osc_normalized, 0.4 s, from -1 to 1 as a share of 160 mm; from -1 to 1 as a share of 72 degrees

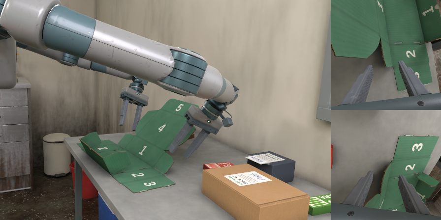R 624 -205 83, -36 39 -84, -91 3 41, 60. L 640 212 83, -40 -36 -84, -91 4 41, 60. Base. Camera -39 -1078 434, 55 81 -19, 83 -56 4

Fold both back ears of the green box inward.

[-0.030, 0.051, -0.084, 0.005, 0.003, 0.009, 0.07, -0.039, -0.021, -0.081, -0.005, 0.002, -0.003, 0.06, 0.000, 0.000, 0.000]
